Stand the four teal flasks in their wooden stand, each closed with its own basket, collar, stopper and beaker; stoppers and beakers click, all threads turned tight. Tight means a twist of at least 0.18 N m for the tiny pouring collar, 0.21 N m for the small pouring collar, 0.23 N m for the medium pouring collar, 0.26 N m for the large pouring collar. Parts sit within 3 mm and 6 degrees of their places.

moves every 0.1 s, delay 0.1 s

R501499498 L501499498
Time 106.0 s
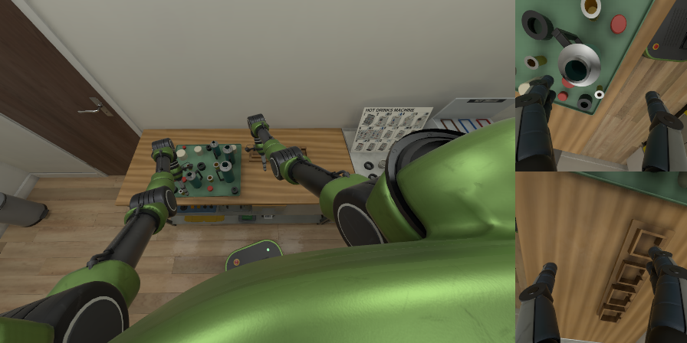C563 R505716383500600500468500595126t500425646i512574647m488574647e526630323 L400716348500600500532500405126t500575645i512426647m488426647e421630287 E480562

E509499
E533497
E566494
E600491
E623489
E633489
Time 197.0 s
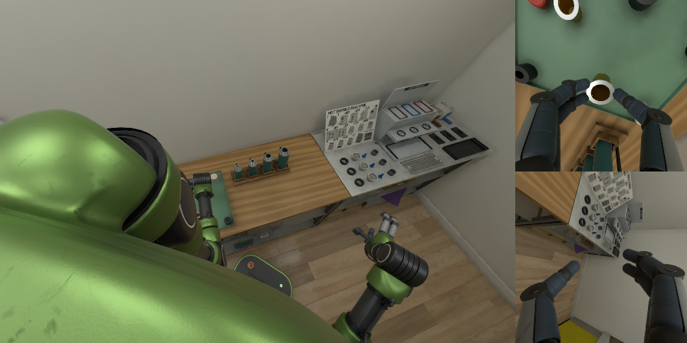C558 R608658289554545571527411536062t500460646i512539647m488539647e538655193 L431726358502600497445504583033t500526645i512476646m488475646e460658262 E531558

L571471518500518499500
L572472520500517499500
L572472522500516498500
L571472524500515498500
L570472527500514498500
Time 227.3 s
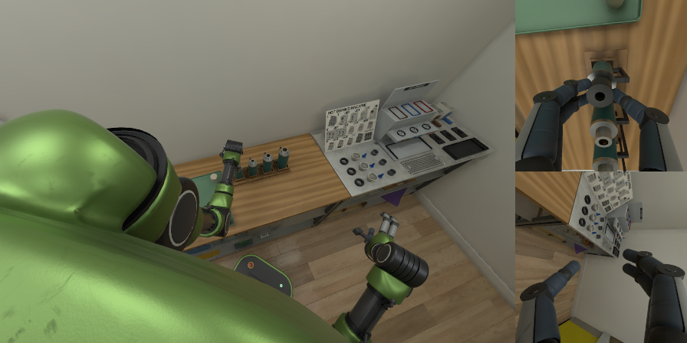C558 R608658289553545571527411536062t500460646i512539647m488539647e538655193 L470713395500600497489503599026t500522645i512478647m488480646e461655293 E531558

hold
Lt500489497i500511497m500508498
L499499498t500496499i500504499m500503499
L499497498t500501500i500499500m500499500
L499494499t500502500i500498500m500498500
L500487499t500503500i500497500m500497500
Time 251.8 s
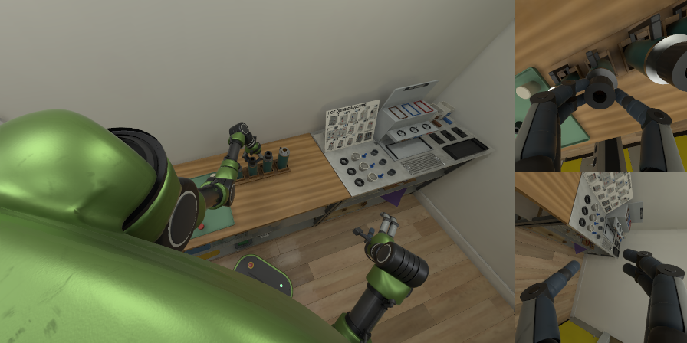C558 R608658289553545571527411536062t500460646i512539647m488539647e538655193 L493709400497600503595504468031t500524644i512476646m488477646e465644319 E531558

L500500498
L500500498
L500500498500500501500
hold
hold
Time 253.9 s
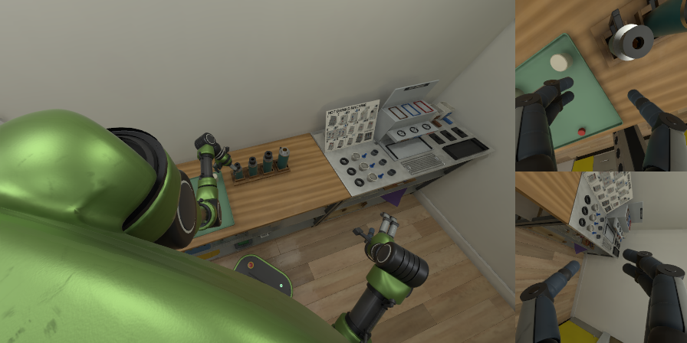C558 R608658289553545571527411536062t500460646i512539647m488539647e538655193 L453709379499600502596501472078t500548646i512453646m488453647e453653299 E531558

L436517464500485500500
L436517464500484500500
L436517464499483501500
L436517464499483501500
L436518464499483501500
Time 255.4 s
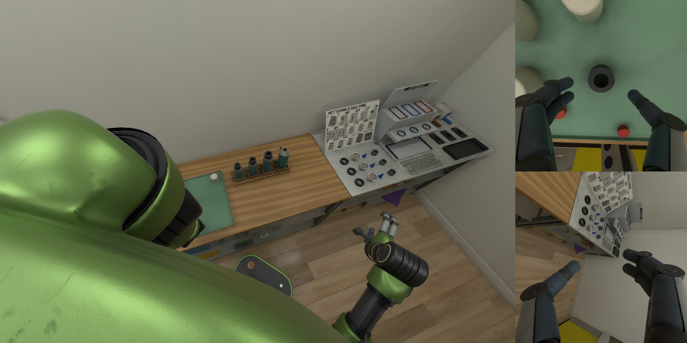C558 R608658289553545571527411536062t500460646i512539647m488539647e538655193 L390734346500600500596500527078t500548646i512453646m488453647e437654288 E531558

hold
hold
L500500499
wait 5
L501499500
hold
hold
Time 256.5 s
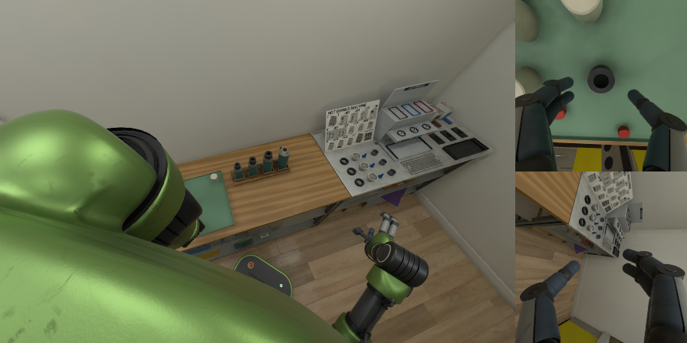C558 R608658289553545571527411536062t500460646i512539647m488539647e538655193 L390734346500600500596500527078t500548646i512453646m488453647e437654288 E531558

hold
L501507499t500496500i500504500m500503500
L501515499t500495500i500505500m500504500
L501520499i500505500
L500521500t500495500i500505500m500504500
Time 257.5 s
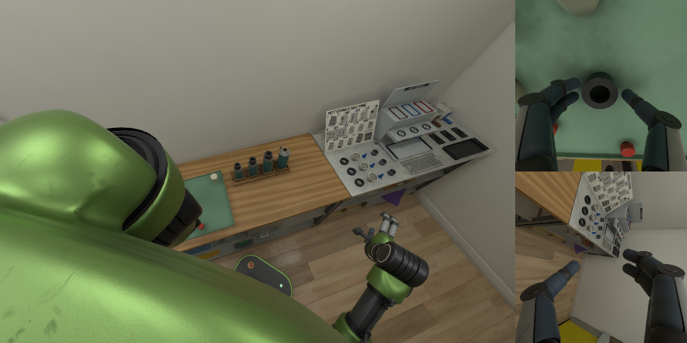C558 R608658289553545571527411536062t500460646i512539647m488539647e538655193 L391746346500600500596500527058t500537646i512463646m488461647e433652291 E531558

Lt500495500i500505500m500505500
Lt500495500i500505500m500505500
Lt500495500i500505500m500506500
Lt500495500i500505500m500506500
L501497499t500495500i500505500m500506500
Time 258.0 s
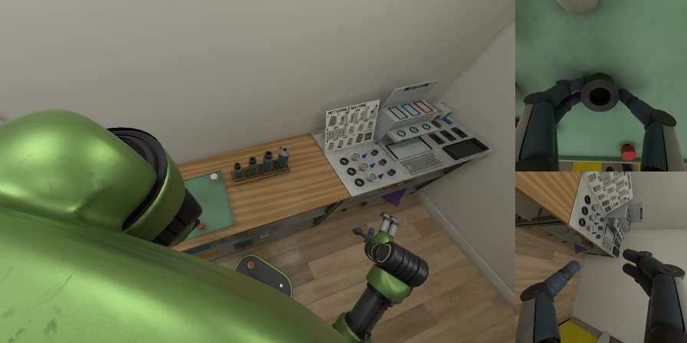C558 R608658289553545571527411536062t500460646i512539647m488539647e538655193 L390747346500600500596500527045t500531646i512470647m488469647e432652292 E531558

L501492499t500500499i500501500m500506500
L503484500500499500500t500496499i500502499m500503499
L514477502500498500500t500490497i500507498m500507498
L527471506500497500500t500484496i500511498m500510497
L545469510500497500500t500483496i500512498m500512497
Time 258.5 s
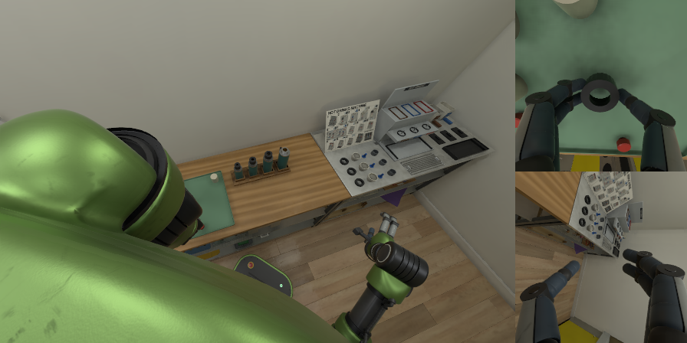C558 R609658289554545571527411536062t500460646i512539647m488539647e538655193 L394740347500600500596500529041t500529645i512471646m488470647e438654288 E531558

L558468514500497500500
L568470516t500485496i500512497m500513497
L571471517
L572473518
L572474518500501499500
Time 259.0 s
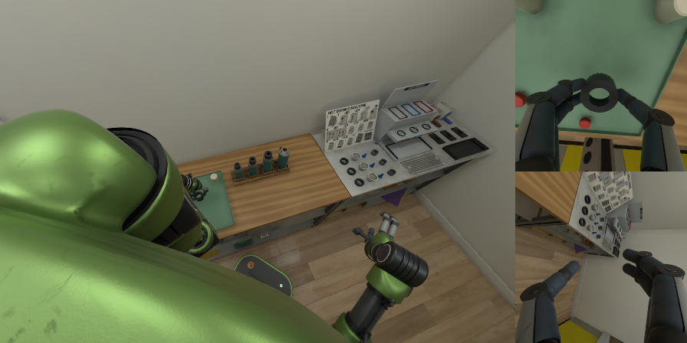C558 R608658289554545571527411536062t500460646i512539647m488539647e538655193 L419728354499600500595501531040t500528645i512471647m488470647e450657280 E531558

L572475519500502499500
L572475520
L571475522
L571474525
L570474527501499499500
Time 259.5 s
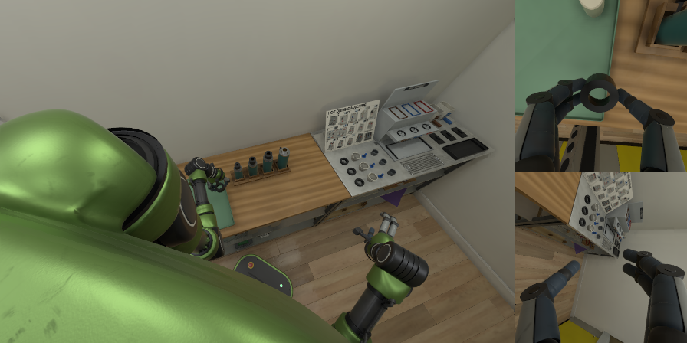C558 R608658289554545571527411536062t500460646i512539647m488539647e538655193 L450717362499600499596501530040t500528645i512471647m488470647e456658274 E531558

L569474529501498499500
L568474531501497499500
L568474533501495499500
L567474535501493499500
L566475536500492499500
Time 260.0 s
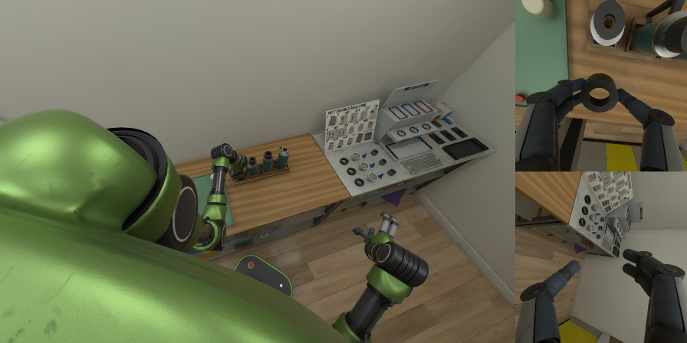C558 R608658289554545571527411536062t500460646i512539647m488539647e538655193 L480706375499600500594501534040t500528645i512471647m488470647e458657282 E531558

L564475538500491499500
L563474539501490499500
L563474540501488499500
L562475541501487499500
L562475542501486499500
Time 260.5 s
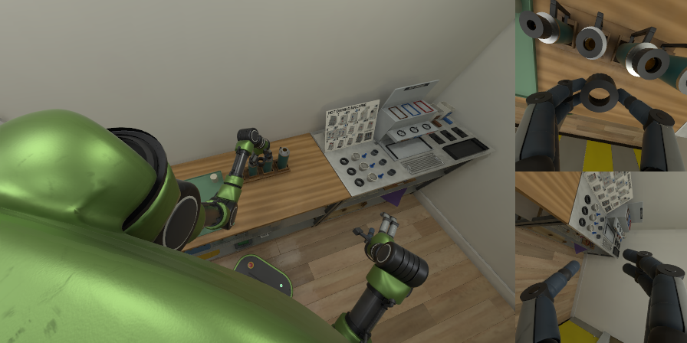C558 R608658289554545571527411536062t500460646i512539647m488539647e538655193 L508696392499600499588501548040t500528645i512471647m488470647e466653300 E531558

L562477542501486500500
L562481542501486500500
L559487540501486500500
L549499533501487499500
L536511524501489499500
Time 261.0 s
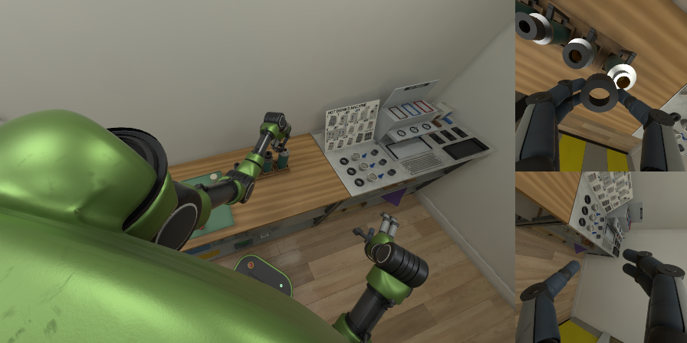C558 R608658289553545571527411536062t500460646i512539647m488539647e537655193 L535688410499600499576501565040t500528645i512471647m488470647e482640320 E531558

L519518513501492499500
L507517505501496500500
L500511500
hold
L498502499
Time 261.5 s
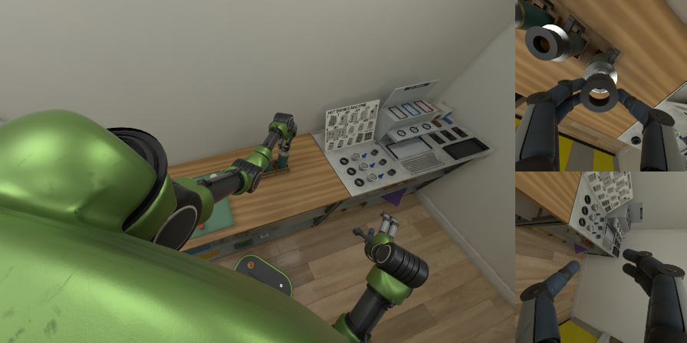C558 R608658289553545571527411536062t500460646i512539647m488539647e537655192 L542694415500600500570500572040t500528645i512471647m488470647e488632326 E531558

L499501499
hold
hold
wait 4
L498499498
hold
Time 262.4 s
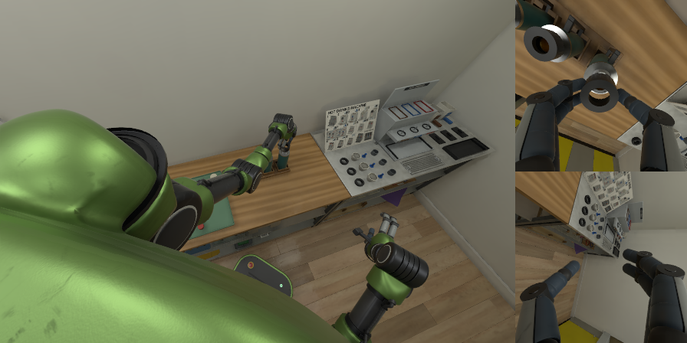C558 R608658289553545571527411536062t500460646i512539647m488539647e537655193 L542694415500600500570500572040t500528645i512471647m488470647e488633326 E531558

hold
hold
L499502500
L500506501499500501500
L500509501
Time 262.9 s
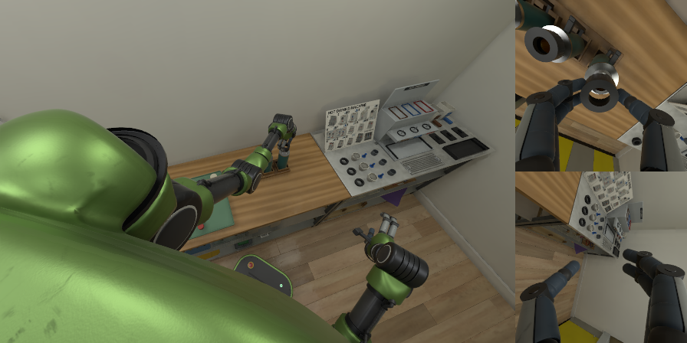C558 R608658289553545571527411536062t500460646i512539647m488539647e537655193 L542695415500600500570500572040t500528645i512471647m488470647e488633326 E531558

L500509500
L499509499
L499508499
L499507499
L499507498500503500500
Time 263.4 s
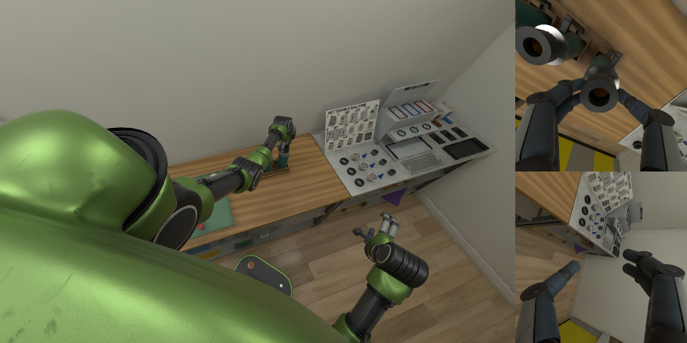C558 R608658289553545571527411536062t500460646i512539647m488539647e537655193 L542699415499600499570501572040t500528645i512471647m488470647e489631328 E531558

L500507498500519500500
L500507497500538501500t500487497i500513497
L500506497500552501500
L500506496499554500500
L500504497499539499500
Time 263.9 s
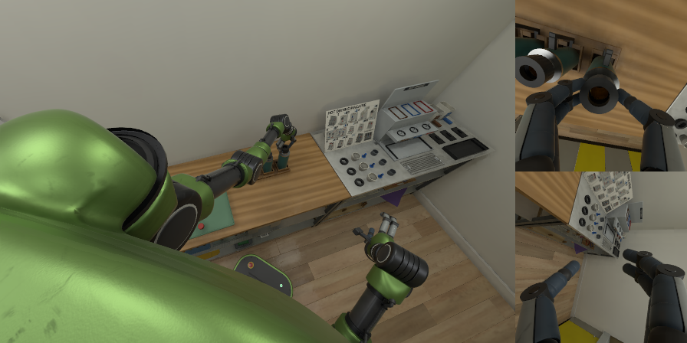C558 R608658289553545571527411536062t500460646i512539647m488539647e537655193 L542701415498600500596502528040t500528645i512472646m488470647e489625335 E531558

hold
L499499497500507499500
L499500497500502500500
hold
hold
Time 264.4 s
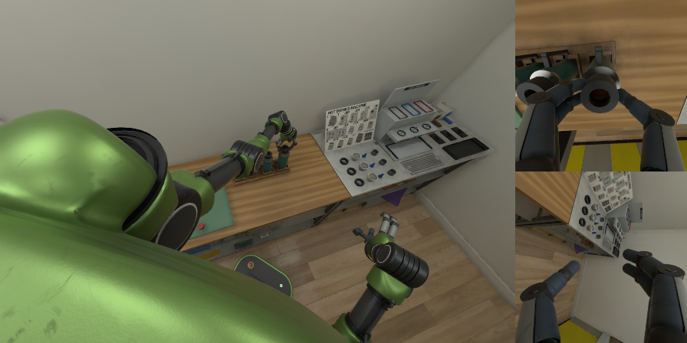C558 R608658289553545571527411536062t500460646i512539647m488539647e537655193 L542701415499600500599501510040t500529645i512472646m488471647e490620338 E531558

hold
L499499498t500489497i500509498m500510498
L499498498t500496499i500503499m500503499
L499497498t500501500i500499500m500499500
L499494498t500502500i500498500m500498500
L499488498t500503500i500497500m500497500
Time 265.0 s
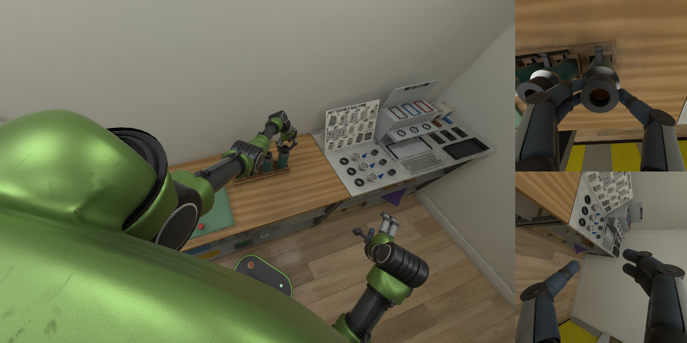C558 R608658289553545571527411536062t500460646i512539647m488539647e537655192 L542701415498600500599501510043t500530645i512471646m488470647e489621337 E531558

L499481498t500504500i500496500m500496500
L499475498t500511500i500490500m500491500
L499473499t500509500
L500481499
L500490499t500502500
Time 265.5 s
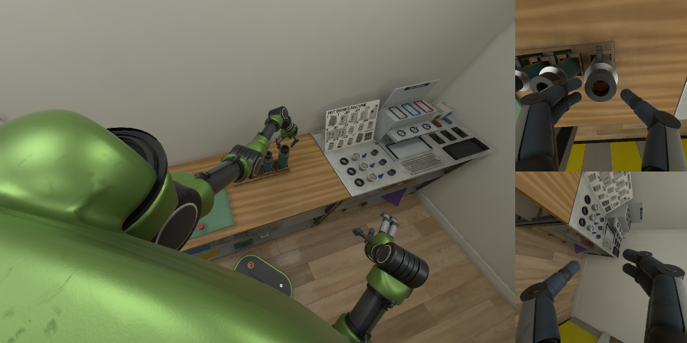C558 R608658289553545571527411536062t500460646i512539647m488539647e537655192 L542693415499600500600501510059t500539645i512463646m488462647e488624335 E531558

hold
hold
hold
R499498498 L499497499
R499493498e501494501 L499492499e501492502
R499489499e501490501 L499489499e501487502
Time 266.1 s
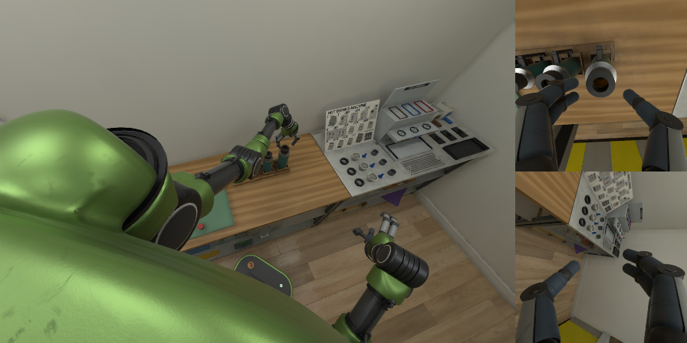C558 R608658289553545571527411536062t500460646i512539647m488539647e537655192 L542691415499600500600501510064t500541645i512460646m488460647e488624335 E531558

R500490499e501489501 L499489498e501487502
R500495499
hold
L500499499
hold
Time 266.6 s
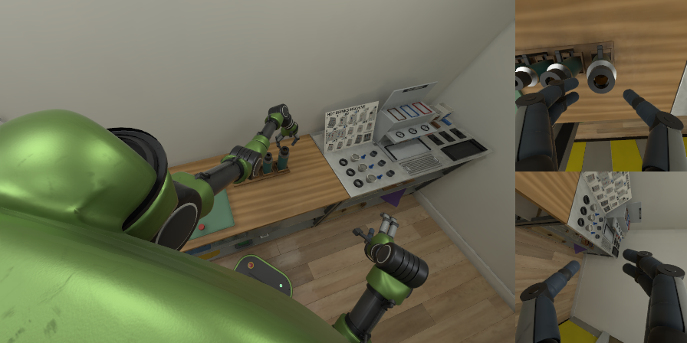C558 R608658289553545571527411536062t500460646i512539647m488539647e537655192 L542691414499600500600501510064t500541645i512460646m488460647e488624335 E531558

hold
hold
B501499503
B503497511
B506493523
B509490536
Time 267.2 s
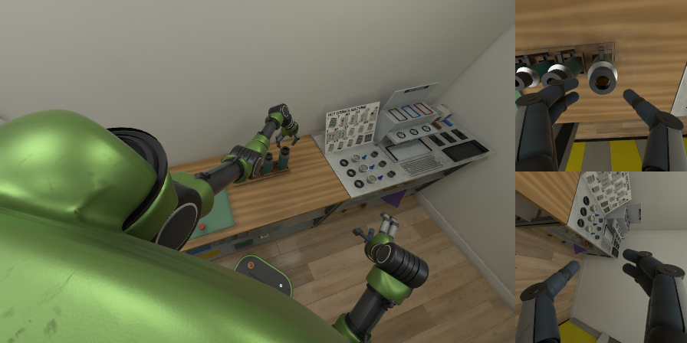C558 R608658289553545571527411536062t500460646i512539647m488539647e539655193 L543691415499600500600501510064t500541645i512460646m488460647e488624335 E531558

B512487548
B515484558
B518481566
B520480572
B521479577
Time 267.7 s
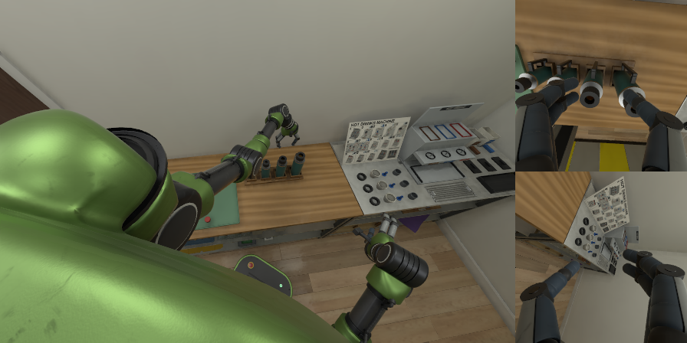C558 R608658289553545571527411536062t500460646i512539647m488539647e540655194 L542691415499600500600501510064t500541645i512460646m488460647e487624336 E531558

B521479579
B521479579
B521480577
B520480573
B517482566
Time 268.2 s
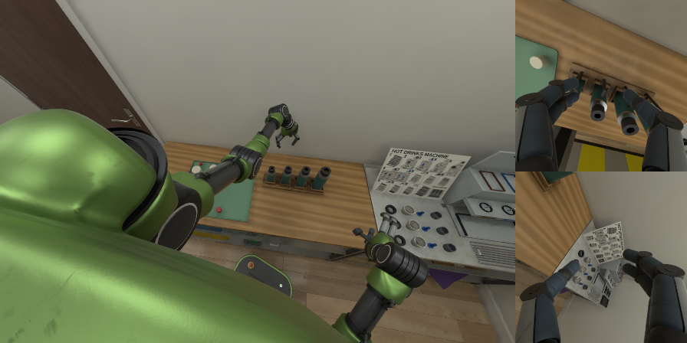C558 R608658289553545571527411536062t500460646i512539647m488539647e539655194 L542691415499600500600501510064t500541645i512460646m488460647e487624335 E531558

B515484558
B512487548
B510490537
B506493524
B503497512
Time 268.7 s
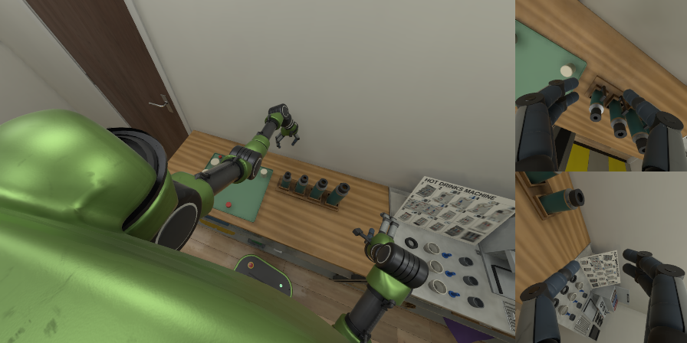C558 R608658289553545571527411536062t500460646i512539647m488539647e536655192 L542691414499600500600501510064t500541645i512460646m488460647e488624335 E531558

hold
hold
hold
hold
hold
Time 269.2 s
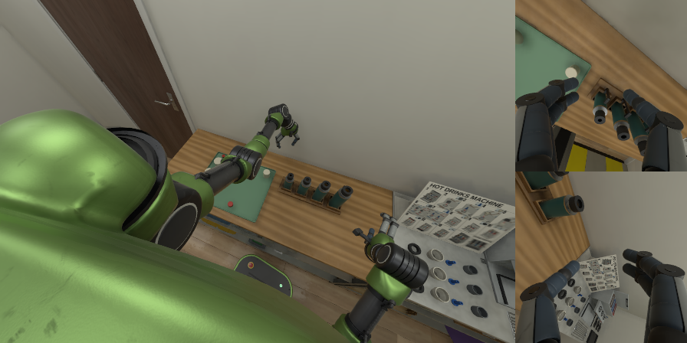C558 R608658289554545571527411536062t500460646i512539647m488539647e537655192 L542691414499600500600501510064t500541645i512460646m488460647e489624335 E531558

R499501505495497497500t500497500i500502500m500502500 L502499491500500501500t500497500i500502500m500503500
R497502512489493493500t500496500i500504500m500504500 L503499481500500502500t500494499i500505500m500505499
R494506521482487486500 L505503468500500503500t500498500i500502500m500502500
R493511529477481481500 L507507459500501505500t500491499i500507500m500507499
R491516537471475477500i500501500m500501500 L509512448499501506500t500501500i500500501m500499500
